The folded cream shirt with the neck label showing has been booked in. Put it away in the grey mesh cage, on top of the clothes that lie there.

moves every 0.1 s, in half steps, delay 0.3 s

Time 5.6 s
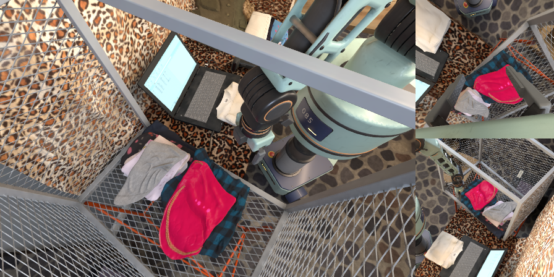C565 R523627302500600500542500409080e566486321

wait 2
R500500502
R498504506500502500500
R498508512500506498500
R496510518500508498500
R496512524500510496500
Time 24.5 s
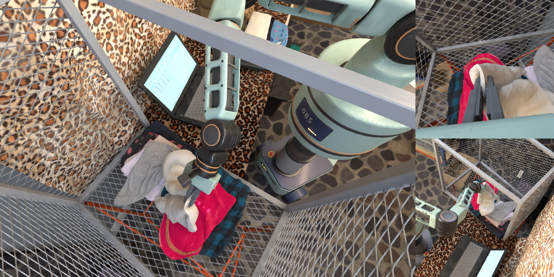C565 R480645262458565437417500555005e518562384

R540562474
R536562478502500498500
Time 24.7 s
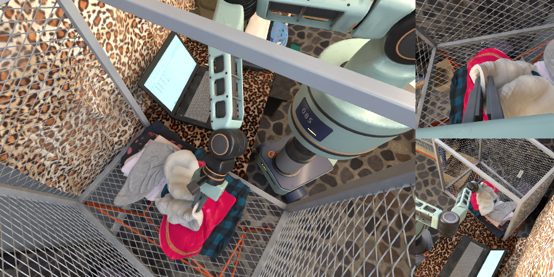C565 R484651259458566437417500555005e517569382

R534562480502500498500
R528554484502500498500
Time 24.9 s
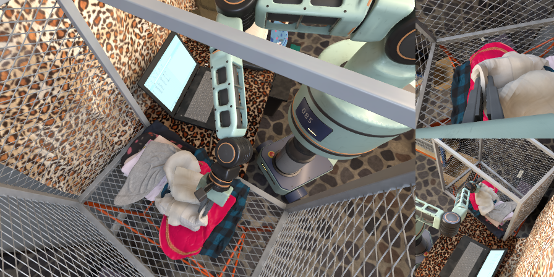C565 R488657257459567438417500555005e516575380

R524542484502500498500
R514524492
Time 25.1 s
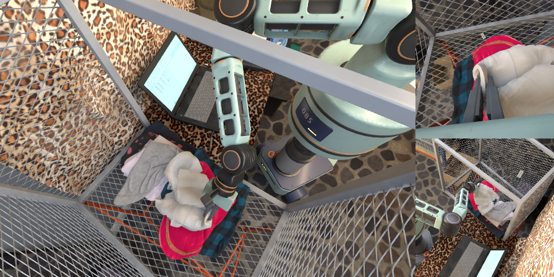C565 R492663255459567438417500555005e516581378

hold
R502502500
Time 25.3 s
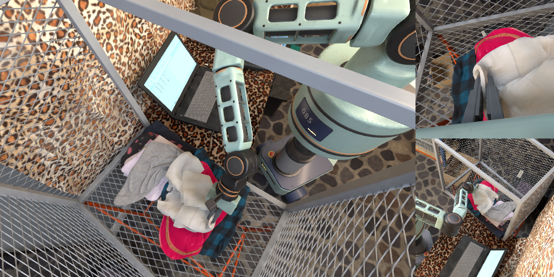C565 R494668253460568439417500555005e516586375

hold
hold
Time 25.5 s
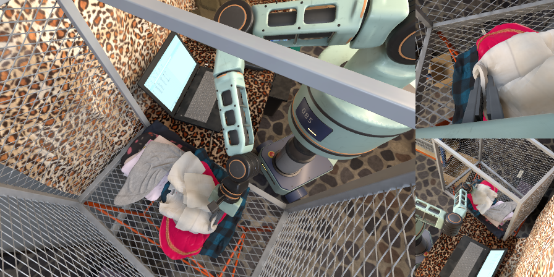C565 R495670252460568439417500555005e516589374

hold
hold
hold
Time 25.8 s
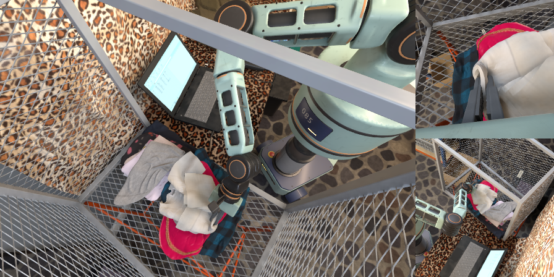C565 R495670252460568439417500555005e516589374

hold
hold
hold
hold
hold
R500500500500500500539
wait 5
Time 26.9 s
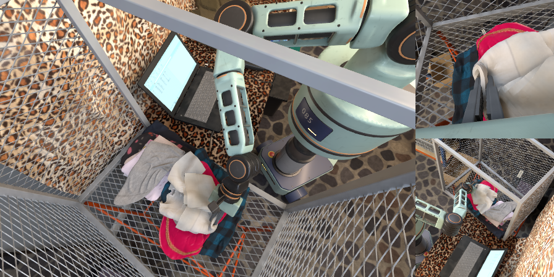C565 R495670252460568439417500555006e516589374

R502494504
R506482510
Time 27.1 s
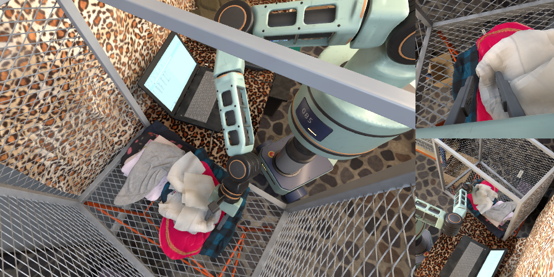C565 R496670252460568439417500555044e516589374

R512464520
R518450528
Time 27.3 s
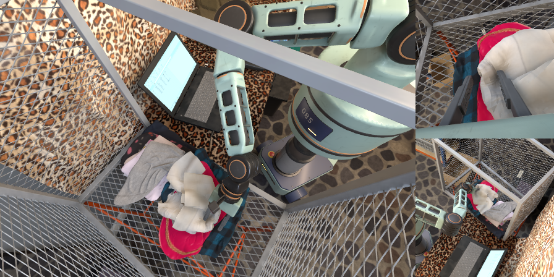C565 R496670252460568439417500555044e516589374

R522440540
R522438552
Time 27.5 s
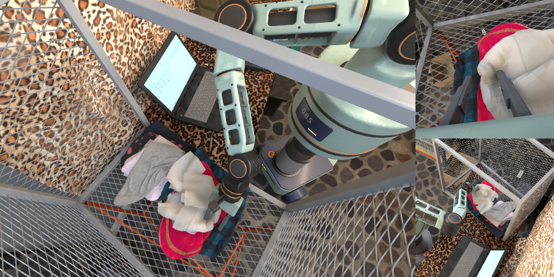C565 R496670253460568439417500555044e516588375

R518440568500500500536
R514448584
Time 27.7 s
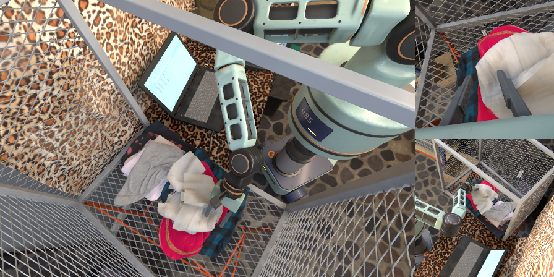C565 R497665255460568439417500555044e516584378

R510456596e544448594
R506462604
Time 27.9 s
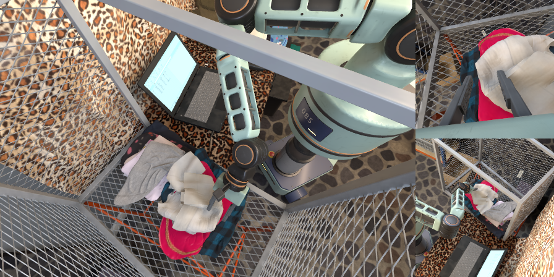C565 R499659260460568439417500555044e517579382

R504464608
R504466608
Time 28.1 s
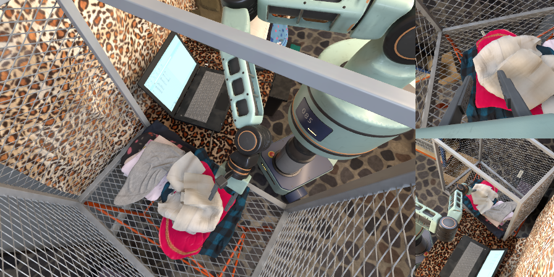C565 R501655266459568439417500555044e520573390

R504466608
R502466606
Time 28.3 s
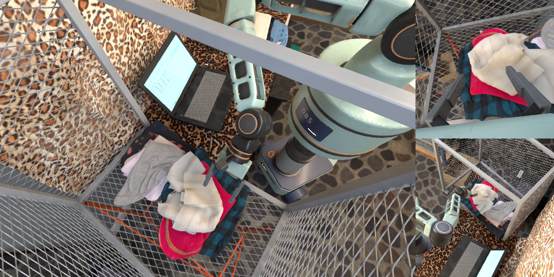C565 R501651275459568439417500555080e525569399

R502468602
R504472592
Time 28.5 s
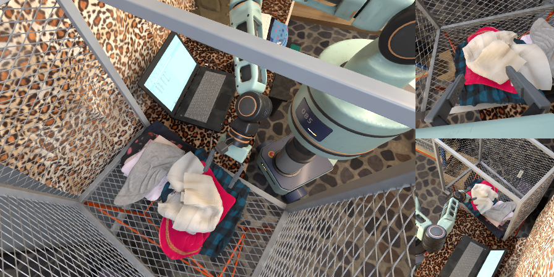C565 R501648285459568439417500555080e531562408

R504476580
R502480564
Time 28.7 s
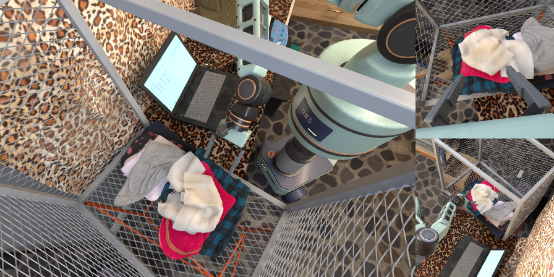C565 R502644298459568439417500555080e538556416

R502486544
R500492522
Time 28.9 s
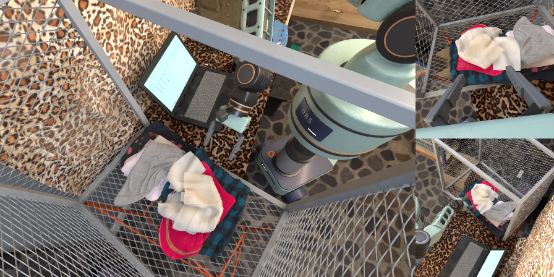C565 R502641307460568439417500555080e545549422

hold
hold
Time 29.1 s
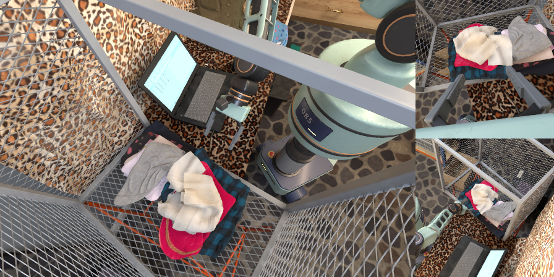C565 R502639314460568439417500555080e551545425

hold
hold
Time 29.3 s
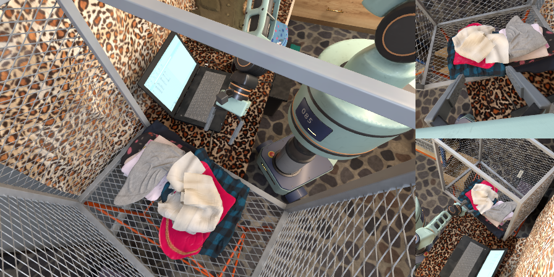C565 R502638317460568439417500555080e553543426

hold
hold
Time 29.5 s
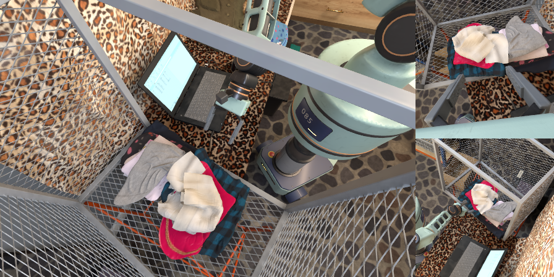C565 R502638317460568439417500555080e553542426

hold
hold
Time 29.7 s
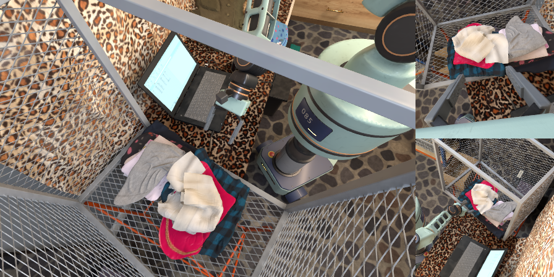C565 R502638317460568439417500555080e553542426

hold
hold
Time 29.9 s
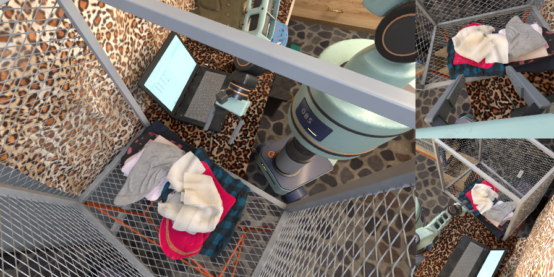C565 R502638317460568439417500555080e553542426

hold
hold
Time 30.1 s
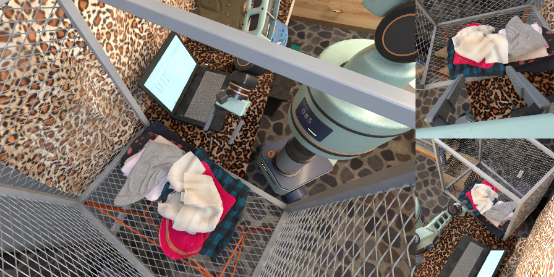C565 R502638317460568439417500555080e553542426

done
